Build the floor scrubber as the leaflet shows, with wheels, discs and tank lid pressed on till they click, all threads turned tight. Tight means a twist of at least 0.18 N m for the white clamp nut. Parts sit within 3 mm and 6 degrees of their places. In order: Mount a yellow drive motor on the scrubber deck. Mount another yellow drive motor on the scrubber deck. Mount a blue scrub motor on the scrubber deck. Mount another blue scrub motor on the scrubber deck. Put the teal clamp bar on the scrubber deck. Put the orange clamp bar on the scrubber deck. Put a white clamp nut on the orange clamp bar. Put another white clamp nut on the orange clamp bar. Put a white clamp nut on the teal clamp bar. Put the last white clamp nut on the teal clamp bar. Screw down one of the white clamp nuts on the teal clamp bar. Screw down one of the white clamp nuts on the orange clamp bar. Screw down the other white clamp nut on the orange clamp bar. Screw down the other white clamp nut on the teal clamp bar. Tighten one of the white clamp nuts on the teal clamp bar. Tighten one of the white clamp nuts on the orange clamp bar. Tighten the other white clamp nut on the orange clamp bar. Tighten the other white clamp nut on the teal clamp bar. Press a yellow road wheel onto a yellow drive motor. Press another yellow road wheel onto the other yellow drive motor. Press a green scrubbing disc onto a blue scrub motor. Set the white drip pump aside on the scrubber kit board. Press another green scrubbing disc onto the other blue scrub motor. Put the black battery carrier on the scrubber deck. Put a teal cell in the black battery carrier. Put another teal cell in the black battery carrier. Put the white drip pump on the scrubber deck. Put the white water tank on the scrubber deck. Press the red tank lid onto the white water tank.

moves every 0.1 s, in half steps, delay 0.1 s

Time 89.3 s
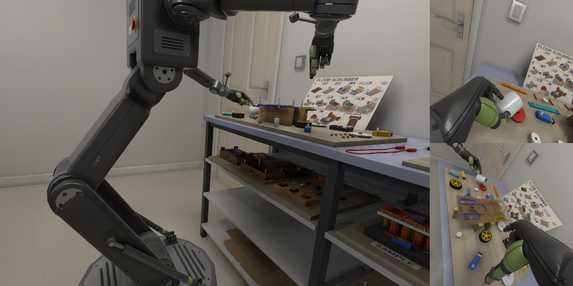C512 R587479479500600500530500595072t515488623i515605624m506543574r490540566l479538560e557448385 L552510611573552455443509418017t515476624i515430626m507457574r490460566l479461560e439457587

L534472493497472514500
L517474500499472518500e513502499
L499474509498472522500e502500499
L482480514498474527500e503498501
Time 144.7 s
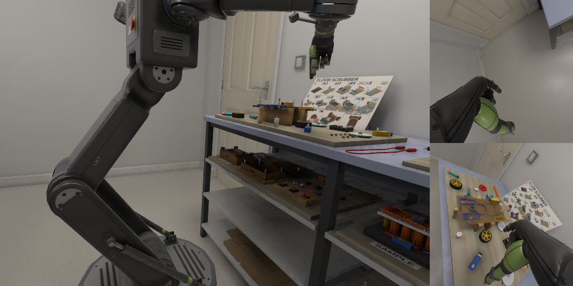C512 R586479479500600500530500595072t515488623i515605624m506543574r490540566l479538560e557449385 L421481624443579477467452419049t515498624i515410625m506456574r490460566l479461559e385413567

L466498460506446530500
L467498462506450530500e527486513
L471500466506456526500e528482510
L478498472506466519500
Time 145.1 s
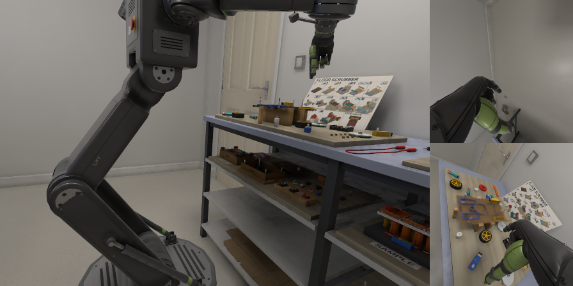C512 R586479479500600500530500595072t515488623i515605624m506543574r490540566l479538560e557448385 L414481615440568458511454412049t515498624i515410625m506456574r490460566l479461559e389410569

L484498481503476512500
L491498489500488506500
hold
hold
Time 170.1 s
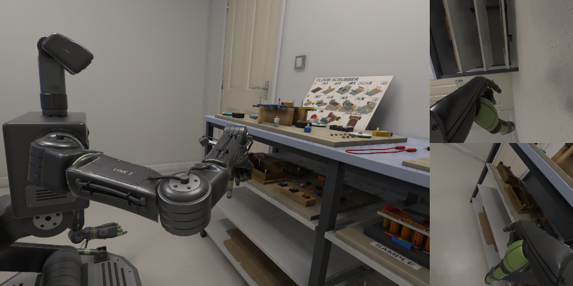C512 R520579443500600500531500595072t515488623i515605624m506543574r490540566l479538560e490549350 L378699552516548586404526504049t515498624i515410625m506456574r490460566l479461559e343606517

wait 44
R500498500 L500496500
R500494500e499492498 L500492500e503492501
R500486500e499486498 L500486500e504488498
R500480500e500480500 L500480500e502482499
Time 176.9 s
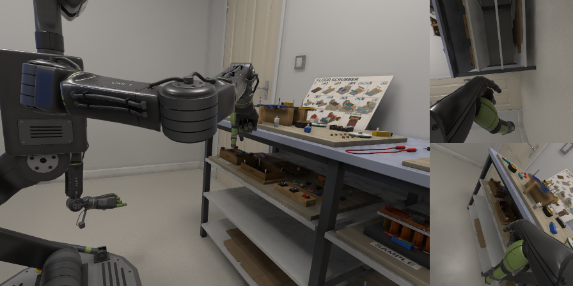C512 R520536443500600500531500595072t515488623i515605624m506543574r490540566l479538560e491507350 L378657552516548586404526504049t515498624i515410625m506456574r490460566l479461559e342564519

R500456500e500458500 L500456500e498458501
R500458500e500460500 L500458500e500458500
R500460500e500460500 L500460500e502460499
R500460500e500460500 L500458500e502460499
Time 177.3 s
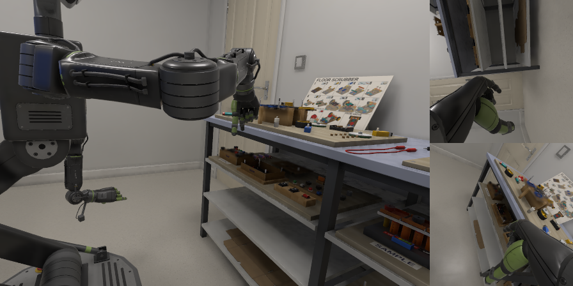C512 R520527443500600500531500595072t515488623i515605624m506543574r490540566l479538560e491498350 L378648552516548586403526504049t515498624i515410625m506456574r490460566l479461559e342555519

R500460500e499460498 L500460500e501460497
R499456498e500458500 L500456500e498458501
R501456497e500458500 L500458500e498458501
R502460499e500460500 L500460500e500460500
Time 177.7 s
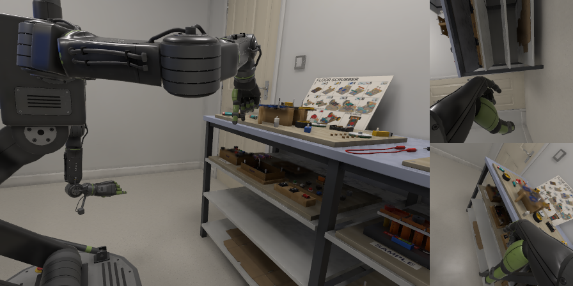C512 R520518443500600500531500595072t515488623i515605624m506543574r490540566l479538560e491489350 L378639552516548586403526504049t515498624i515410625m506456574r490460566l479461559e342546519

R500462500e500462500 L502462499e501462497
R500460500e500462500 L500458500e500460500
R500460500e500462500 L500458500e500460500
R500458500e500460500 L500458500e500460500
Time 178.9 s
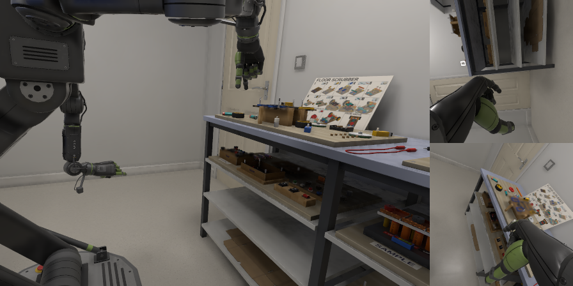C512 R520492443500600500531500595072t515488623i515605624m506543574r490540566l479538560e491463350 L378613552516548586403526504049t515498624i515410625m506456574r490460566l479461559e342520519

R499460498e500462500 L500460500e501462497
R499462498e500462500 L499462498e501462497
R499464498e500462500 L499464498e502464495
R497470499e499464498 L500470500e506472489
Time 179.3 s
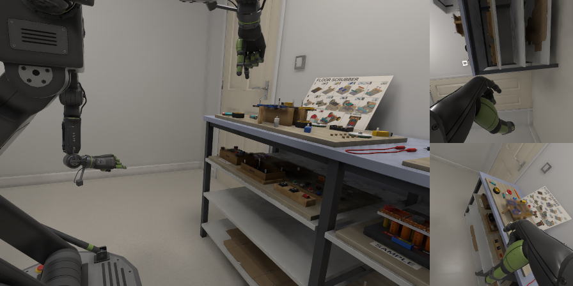C512 R520484443500600500531500595072t515488623i515605624m506543574r490540566l479538560e490455350 L378604552516548586403526504049t515498624i515410625m506456574r490460566l479461559e342511519

R498476501e499472498 L500476500e505478491
R500482500e500484500 L499484498e503484497
Re500494500 L499492498e498492501
Le499496503
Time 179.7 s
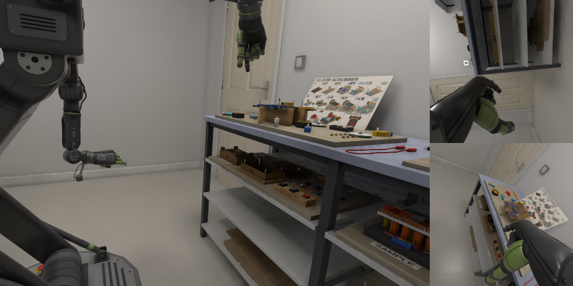C512 R520479443500600500531500595072t515488623i515605624m506543574r490540566l479538560e490449350 L378600552516548586403526504049t515498624i515410625m506456574r490460566l479461559e343507517

hold
L498496501
hold
hold
hold
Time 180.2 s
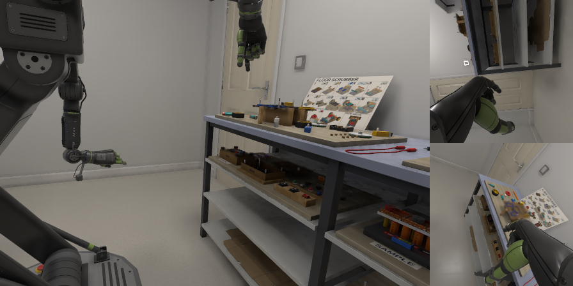C512 R520479443500600500531500595072t515488623i515605624m506543574r490540566l479538560e490448350 L378599552516548586403526504049t515498624i515410625m506456574r490460566l479461559e343506517

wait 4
L500496500
L500496504500496500500
L503494512499492498500
L504490520501486497500
L504488526501480497500
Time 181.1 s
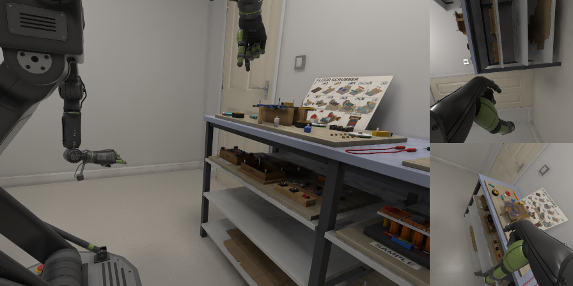C512 R520479443500600500531500595072t515488623i515605624m506543574r490540566l479538560e490448350 L378599553514548586404526501049t515498624i515410625m506456574r490460566l479461559e343506518

L504486531498476496500e510492513
L504484537498472496500e514490518
L503482540498468496500e513490521
L505482539496464495500e511488521
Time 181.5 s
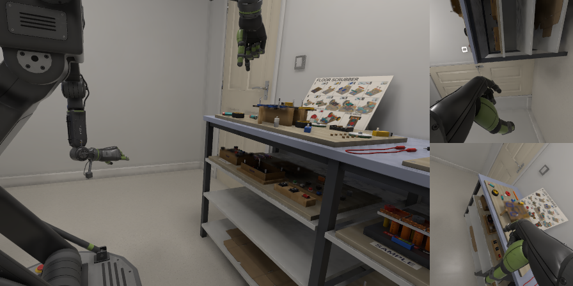C512 R520479443500600500531500595072t515488623i515605624m506543574r490540566l479538560e490448350 L378596560500549587406529484049t515498624i515410625m506456574r490460566l479461559e345504520

L504480537494460496500e512486523
L504480535491456495500e512482525
L503480529487456494500e513480527
L509480522483454494500e514478529
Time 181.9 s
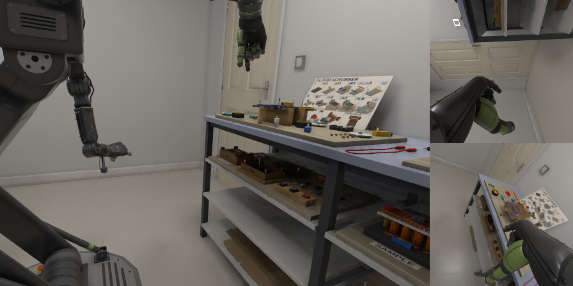C512 R520479443500600500531500595072t515488623i515605624m506543574r490540566l479538560e490448350 L378593568476553581416530456049t515498624i515410625m506456574r490460566l479461559e347501525

L512480514479454496500e515476531
L519480503474456495500e515474531
L524474497472456494500e513470532
L536470488467458494500e513466532
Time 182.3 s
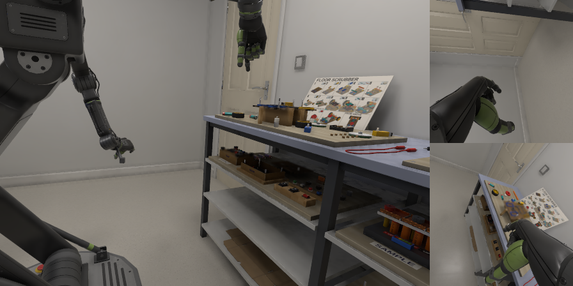C512 R520479443500600500531500595072t515488623i515605624m506543574r490540566l479538560e490448350 L380590571455566560436523426049t515498624i515410625m506456574r490460566l479461559e350496532

L544464476461464494500e513464532
L554454469458470491500e511458532
L563444464455476490500e511456532
L571432458453482491500e511456532
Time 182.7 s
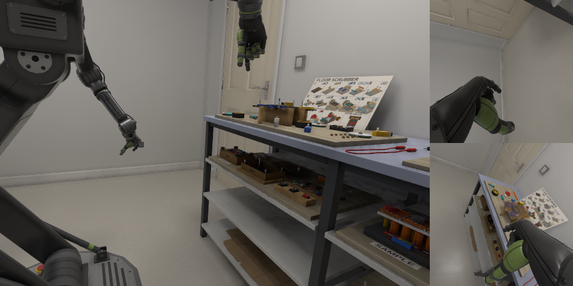C512 R520479443500600500531500595072t515488623i515605624m506543574r490540566l479538560e490448350 L390583565447581525460502408049t515498624i515410625m506456574r490460566l479461559e353488539

L581416454452492489500e510454530
L587400454452500487500e505448528
L590382457452510483500e504446526
L591364459455520479500e502442525
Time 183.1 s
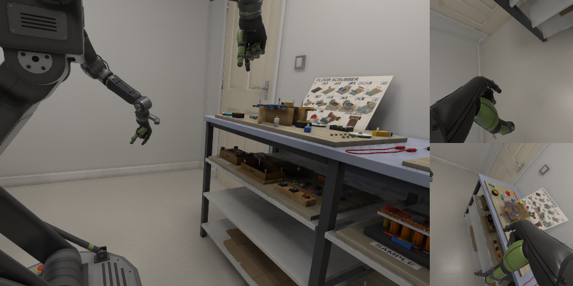C512 R520479443500600500531500595072t515488623i515605624m506543574r490540566l479538560e490448350 L407566554452588492465473410049t515498624i515410625m506456574r490460566l479461559e355478545

L589344464461530477500e499440524
L585328470470540473500e498438520
L574320474476548469500e493440516
L558320479485550467500e487444512
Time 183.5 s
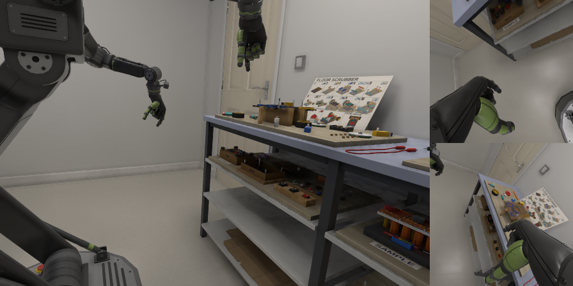C512 R520479443500600500531500595072t515488623i515605624m506543574r490540566l479538560e490448350 L427533545463590476441458431049t515498624i515410625m506456574r490460566l479461559e355465550

L543330478494550468500e490450508
L528342478501550470500e487456505
L517356478505548470500e484460502
L508372477506544472500e483466500
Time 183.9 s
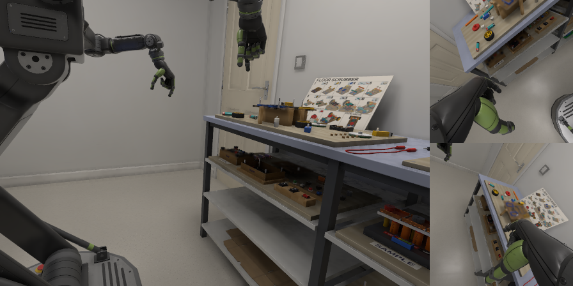C512 R520479443500600500531500595072t515488623i515605624m506543574r490540566l479538560e490448350 L437497540477596482412472462049t515498624i515410625m506456574r490460566l479461559e352454552

L499390477507538475500e487472499
L493404477509532479500e488478498
L491420478510528483500e487480499
L492438480509524485500
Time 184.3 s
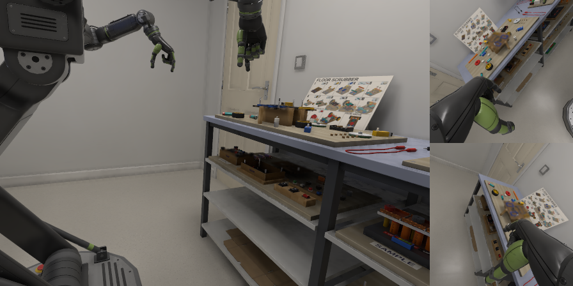C512 R520479443500600500531500595072t515488623i515605624m506543574r490540566l479538560e490448350 L438472536492599493401491489049t515498624i515410625m506456574r490460566l479461559e348447552

L491454484506518489500
L492470490504512494500
L495484493
hold
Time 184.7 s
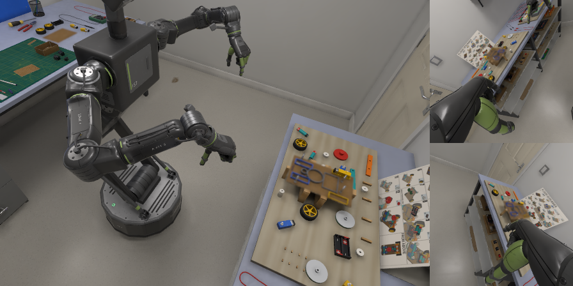C546 R523670395500600500593500536072t515488623i515605624m506543574r490540566l479538560e431639359 L539653517500600500439499579049t515498624i515410625m506456574r490460566l479461559e497636599

L498498499498500499500
hold
hold
hold
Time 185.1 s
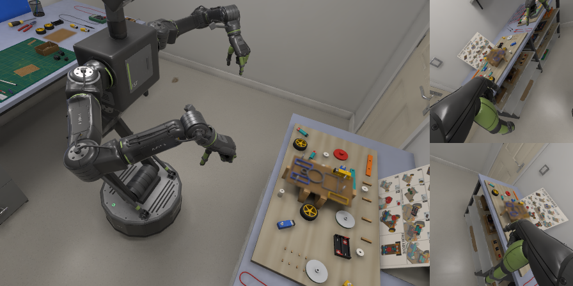C546 R523670395500600500593500536072t515488623i515605624m506543574r490540566l479538560e431639359 L539653517500600500440500580049t515498624i515410625m506456574r490460566l479461559e496635599

hold
L496498499
hold
L496496499
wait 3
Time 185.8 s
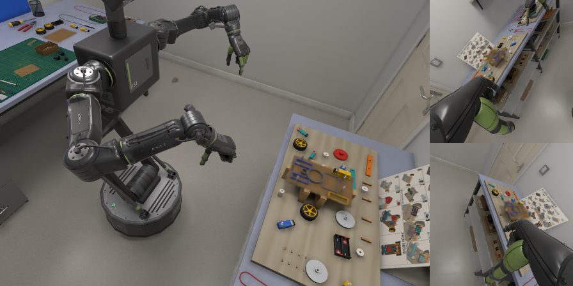C546 R523670395500600500593500536072t515488623i515605624m506543574r490540566l479538560e431639359 L539653517500600500440500580049t515498624i515410625m506456574r490460566l479461559e496635599

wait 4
B504500500
B511501500
B520501500
B528502500
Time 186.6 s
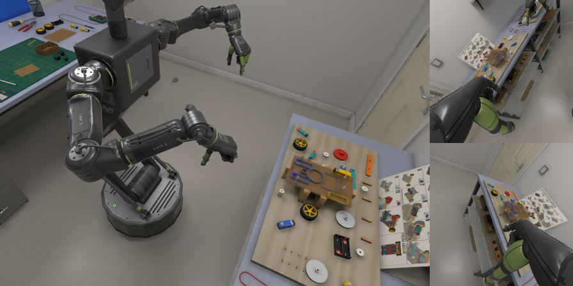C546 R525669394500600500593500536072t515488623i515605624m506543574r490540566l479538560e433639359 L541652516500600499440501580049t515498624i515410625m506456574r490460566l479461559e498635599

B536502500
B542503499
B548503499
R498498499 B552503500
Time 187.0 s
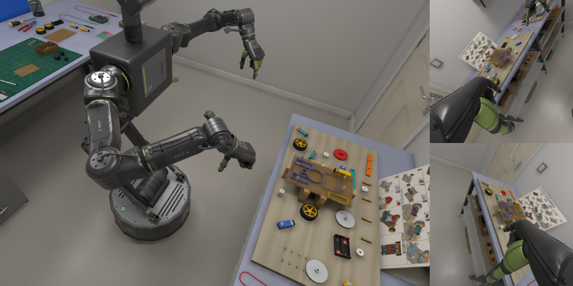C546 R540670389500600500593500536072t515488623i515605624m506543574r490540566l479538560e447639354 L557653510500600500440500580049t515498624i515410625m506456574r490460566l479461559e512635594

L500500500 B554503500
B557504500
B557504499
B556503500
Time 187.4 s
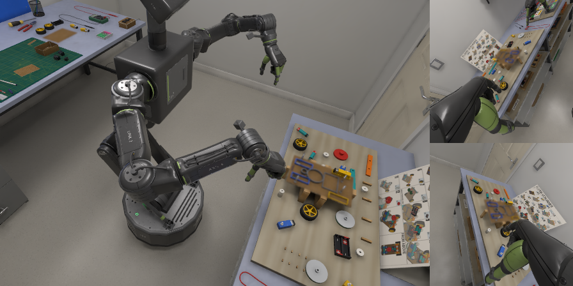C546 R563670381500600500593500536072t515488623i515605624m506543574r490540566l479538560e469639346 L580653502500600500440500580049t515498624i515410625m506456574r490460566l479461559e534635586

B553503500
B550503500
B545503499
B539503499
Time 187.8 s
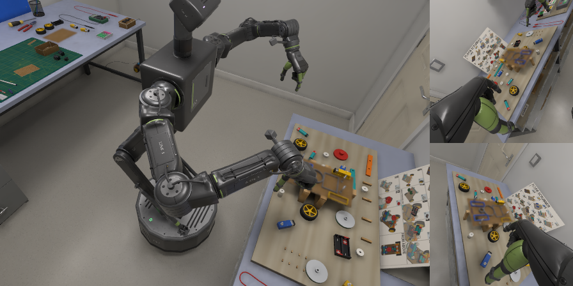C546 R585670373500600500593500536072t515488623i515605624m506543574r490540566l479538560e491639338 L601653494500600500440500580049t515498624i515410625m506456574r490460566l479461559e556635578

B532502500
B525501500
B517501500
B508501500
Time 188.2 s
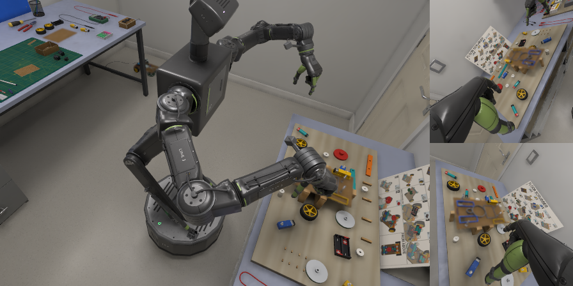C546 R597670368500600500593500536072t515488623i515605624m506543574r490540566l479538560e504639333 L614653490500600500440500580049t515498624i515410625m506456574r490460566l479461559e570635573

hold
hold
hold
hold
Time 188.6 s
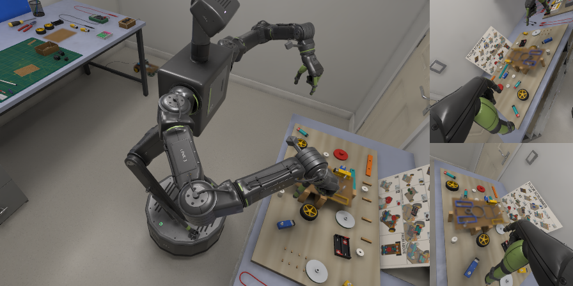C546 R597669368500600500593500536072t515488623i515605624m506543574r490540566l479538560e506639332 L614652490500600499440501580049t515498624i515410625m506456574r490460566l479461559e572635573

hold
hold
hold
hold
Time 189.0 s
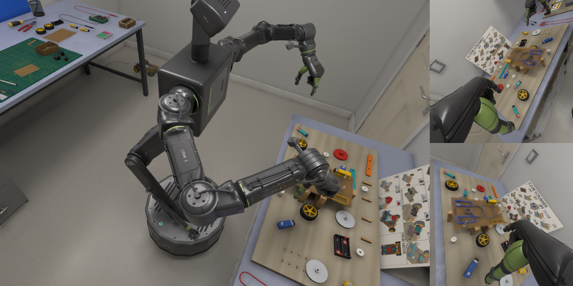C546 R598670368500600500593500536072t515488623i515605624m506543574r490540566l479538560e507639333 L615653490500600500440500580049t515498624i515410625m506456574r490460566l479461559e572635572

hold
hold
hold
hold
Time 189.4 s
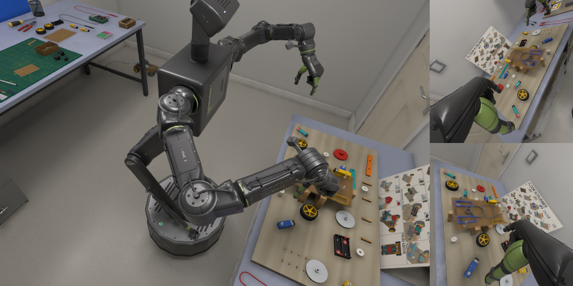C546 R598670368500600500593500536072t515488623i515605624m506543574r490540566l479538560e506639333 L615653490500600500440500580049t515498624i515410625m506456574r490460566l479461559e572635572

hold
hold
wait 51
R476500490500498500500 L512510474495494503500t500503500i500496500
R457502483 L529524448489490507500
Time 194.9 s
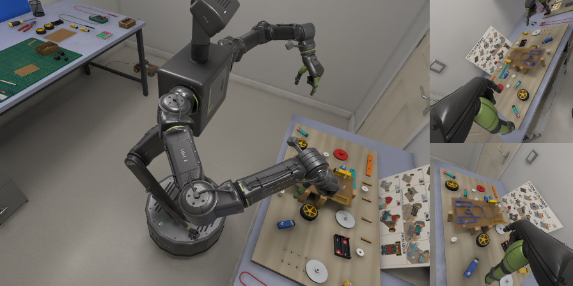C546 R598670368500600500593500536072t515488623i515605624m506543574r490540566l479538560e506639333 L615653490500600500440500580049t515498624i515410625m506456574r490460566l479461559e572635572

R467502486 L539536426486486512500
L548542412483482514500
L554546408481480513500
L554546408481480513500
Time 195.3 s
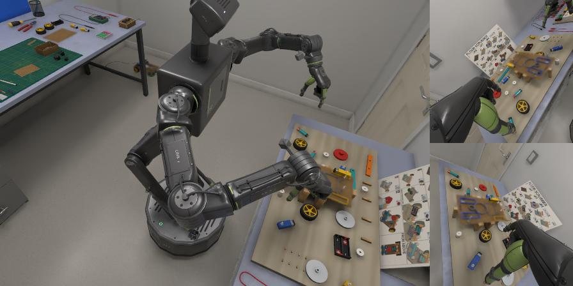C546 R592670366500600500593500537072t515488623i515605624m506543574r490540566l479538560e501640331 L623660475492599489432502573054t515500624i515406626m506456574r490460566l479461559e583641563

L551546409481480513500
L549546408479480513500
L549544410479480513500
L550544411481480513500e532530424
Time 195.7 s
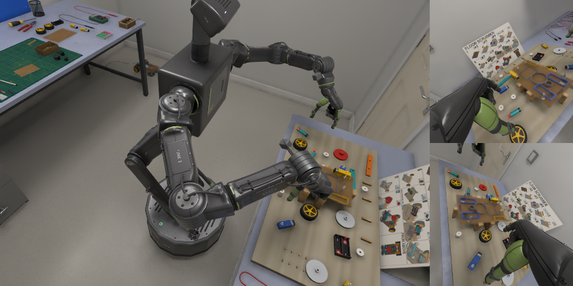C546 R592670366500600500593500537072t515488623i515605624m506543574r490540566l479538560e501640331 L634670454483595474422504562054t515500624i515406625m506456574r490460566l479461559e592650548

L553546410481478513500
L553546410482478511500
L549546410482480511500
L547544416482482511500
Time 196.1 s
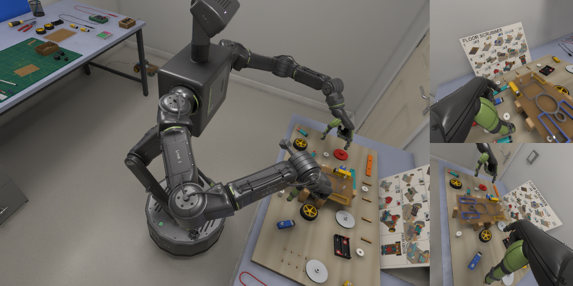C546 R592670366500600500593500537072t515488623i515605624m506543574r490540566l479538560e501640331 L645680433478589459413502550054t515500624i515406625m506456574r490460566l479461559e598657531

L536542436484484510500
L526538458490488505500
L512522481
L504504495498498499500
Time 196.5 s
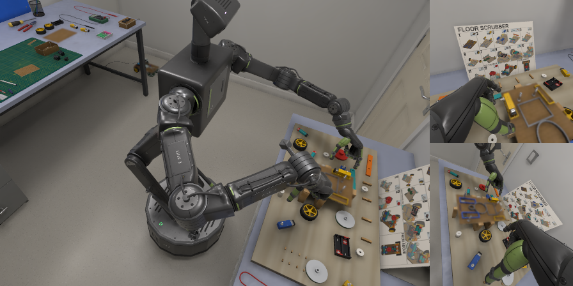C546 R592670365500600500593500537072t515488623i515605624m506543574r490540566l479538560e500640331 L653690418477582448408499540054t515500624i515406625m506456574r490460566l479461559e599662516

L499496502
hold
hold
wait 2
R499498502 L499496504
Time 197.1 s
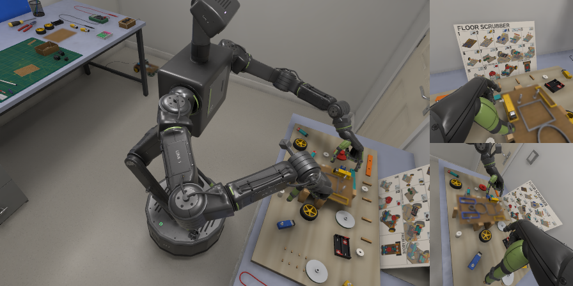C546 R592670366500600500593500537072t515488623i515605624m506543574r490540566l479538560e500640331 L654690417477582447408500539054t515500624i515406625m506456574r490460566l479461559e599663515

hold
hold
L499498502
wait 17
L495502494
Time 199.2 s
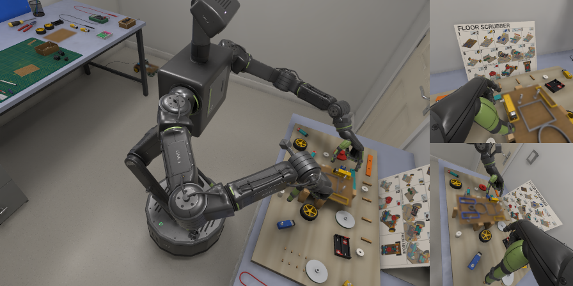C546 R592670366500600500593500537072t515488623i515605624m506543574r490540566l479538560e501640331 L654690417477582447408500539054t515500624i515406625m506456574r490460566l479461559e599663515

L495508488498502499500
L494514486
L495514490
L494514492
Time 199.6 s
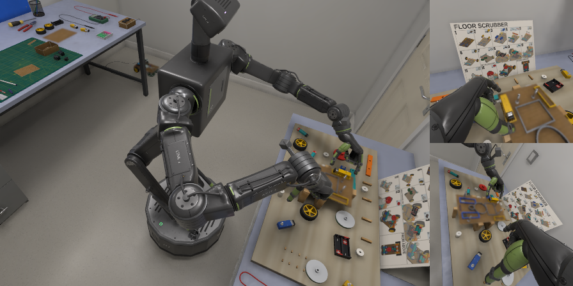C546 R592670366500600500593500537072t515488623i515605624m506543574r490540566l479538560e501640331 L653693414477581447408500540054t515500624i515406625m506456574r490460566l479461559e598664513

L494512492
L495506496
hold
hold
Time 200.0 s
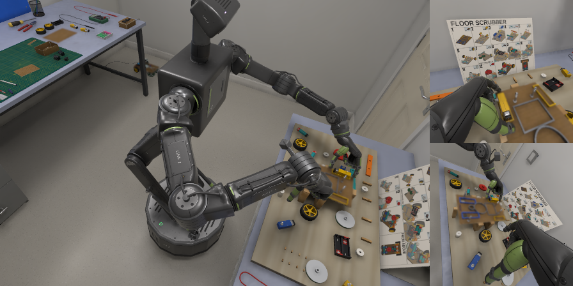C546 R592670366500600500593500537072t515488623i515605624m506543574r490540566l479538560e501640331 L652695413477581446408500540054t515500624i515406625m506456574r490460566l479461559e598665512

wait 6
Lt500496500i500504500
Lt500489500i500512500
Lt500489500
Lt500499500i500501500
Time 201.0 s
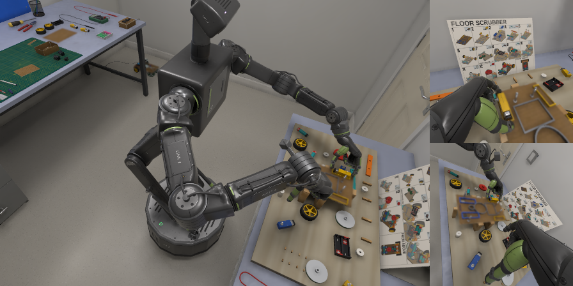C546 R592670366500600500593500537072t515488623i515605624m506543574r490540566l479538560e501640331 L653695413477581447408500540043t515493625i515413626m506456574r490460566l479461559e598665512

Lt500497500i500504500m500500499r500500499
Lt501490500i501511500m500500497r500500497l501500498
Lt501484499i501516499
Lm500500497r500500497l501499497
Lt501483498i501518498m500500497r500500497
Lt501483498m500500497r500500497l501500498
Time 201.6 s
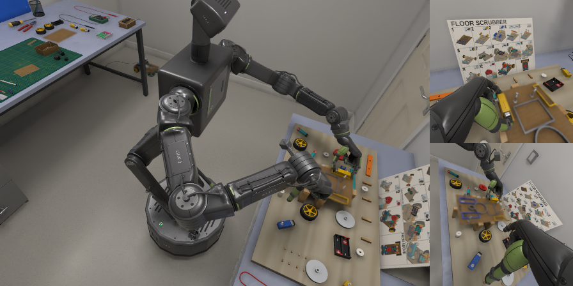C546 R592670366500600500593500537072t515488623i515605624m506543574r490540566l479538560e501640331 L653695413477581447408500540040t515491625i515415626m506456571r490460563l479461556e598665512

Lm500500497r500500497l500500498
Lm500500497r500500497l500500498
hold
Lm501500497r500499497l500499498
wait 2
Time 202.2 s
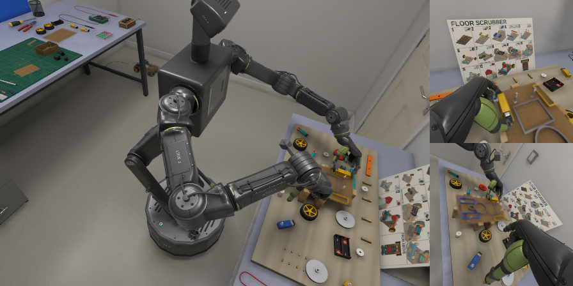C546 R592670366500600500593500537072t515488623i515605624m506543574r490540566l479538560e501640331 L653695413477581447408500540039t515491624i515416625m506456566r490460558l479460553e598665512

Lm500499498r499499499l500499499
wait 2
Lr500498499
hold
L498494508503502497500
L499482525512506489500
L499478544523510480500
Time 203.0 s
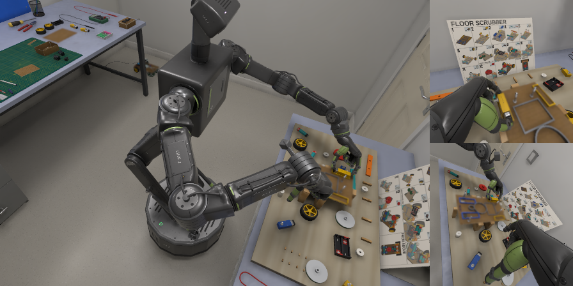C546 R592670366500600500593500537072t515488623i515605624m506543574r490540566l479538560e501640331 L653695413477582447409501541040t515491624i515415625m507455563r490457556l478459551e598665512

L500494567535516469500t500483498i501520498e507470540
R497498503 L496516582543520463500t499507501i500502500m500500503r500501502l500500501e502476549
L494524586546522460500m500501508r500503507l501502506e497482551
L499522577541520462500r500502507
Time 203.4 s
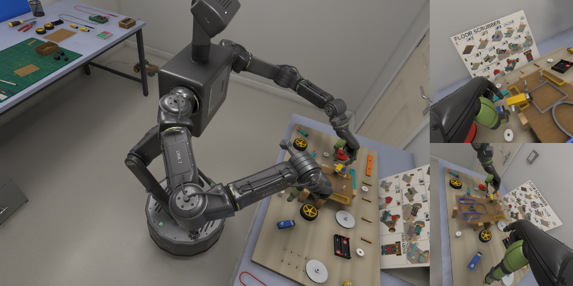C546 R592670366500600500593500537072t515488623i515605624m506543574r490540566l479538560e500640331 L654695427492595469415510551017t516475623i515430624m507455563r490457556l478459552e599660521

L500514546524512478500m499500506l500501504
Lm499500505r500500502l500500502
Lt500501500r500500502l500500502
Lm500500502r500500502
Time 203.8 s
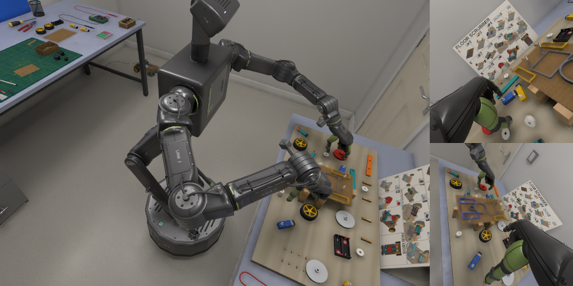C546 R592671366500600500593500537072t515488623i515605624m506543574r490540566l479538560e501640331 L655698438508599488422514561033t515486624i515420625m506456572r490459563l478460557e598658528

Lr500500502
hold
hold
hold
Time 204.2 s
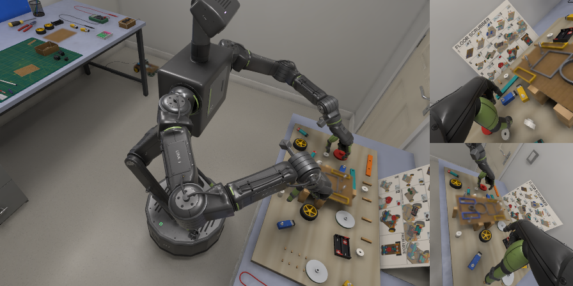C546 R592671366500600500593500537072t515488623i515605624m506543574r490540566l479538560e500640331 L655698437508599488422514561033t515487624i515420625m506456574r490459566l478461559e598658527

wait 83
Ri502500500m500501509r500499504
Ri504500500m499508529r500500521l501497510
Ri505501500m498534546r498523548l499508535
Ri504501500m498554538r497555550l495539546
